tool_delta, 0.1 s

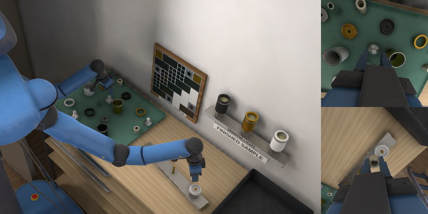R 261 1431 926, 15 99 2, 8 0 -100, 29. L -177 1480 1489, 20 96 22, 73 0 -69, 38. Base. Camera 1573, 5 73 68, 100 -8 0

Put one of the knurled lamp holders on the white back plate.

R508524504499500505490 L500500500 B500500500
